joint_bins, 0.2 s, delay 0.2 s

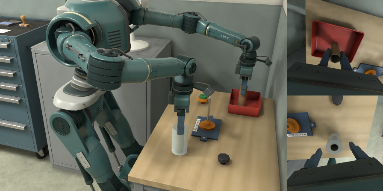R joints 93 47 -105 112 -93 78 -125, 418 -188 917, 1 0 -100, 17 -98 0, 88. L joints 80 26 -89 53 -96 82 -152, 606 226 883, 0 0 -100, 0 -100 0, 31. Torso joints 407. Base. Camera 587 -1078 1469, -29 85 -44, 95 32 0

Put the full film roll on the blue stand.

124 127 126 127 124 124 129 204 128 128 128 128 128 128 128 62 128 128 128 128
